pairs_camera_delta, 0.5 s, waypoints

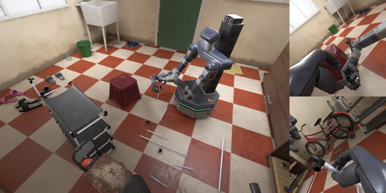R 167 -66 1686, 67 60 -44, -73 43 -52, 7, tips 16 34 124, 24 55 125, 6 56 125, -10 43 56, -22 42 51. L 188 -154 1586, -17 53 83, 61 72 -34, 32, tips 15 -23 124, 24 -70 125, 7 -70 125, -10 -40 66, -21 -39 59. Base. Camera 1392, 1 -74 -67

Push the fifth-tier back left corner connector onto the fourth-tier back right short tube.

R: position x=-20 y=-75 z=-42 rotation rx=-2.2 ry=+11.8 rz=+10.6 grip=-7 thumb thumb_x=+4 thumb_y=+21 thumb_z=-8 index index_x=-3 index_y=-13 index_z=-6 middle middle_x=+0 middle_y=-7 middle_z=-4 ring ring_x=+0 ring_y=+0 ring_z=+0 little little_x=+1 little_y=-1 little_z=+0 | L: position x=-18 y=-50 z=-42 rotation rx=+29.9 ry=-2.0 rz=-16.9 grip=+1 thumb thumb_x=+0 thumb_y=+0 thumb_z=+0 index index_x=+0 index_y=+0 index_z=+0 middle middle_x=+0 middle_y=+0 middle_z=+0 ring ring_x=+0 ring_y=+0 ring_z=+0 little little_x=+0 little_y=+0 little_z=+0 | base forward=+0 left=+0 turn_left=+0.0
